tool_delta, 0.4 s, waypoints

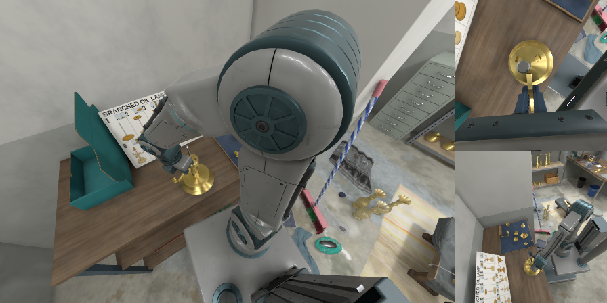R -169 511 305, 7 99 15, 91 0 -41, 8. Base. Head -25 52. Camera 679, 0 79 62, 100 0 0

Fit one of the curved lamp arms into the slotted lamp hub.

R498500505500500500492 B500500500
